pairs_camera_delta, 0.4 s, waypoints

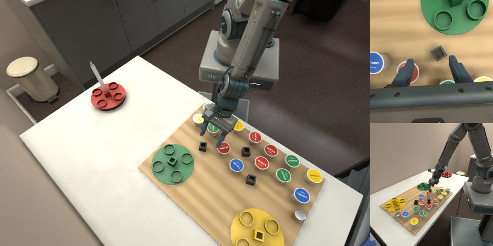R 96 56 740, -24 76 61, -75 -54 38, 63. Base. Camera 743, -3 -54 -84

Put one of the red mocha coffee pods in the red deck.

position x=+49 y=+20 z=-14 rotation rx=+1.4 ry=-0.1 rz=-2.1
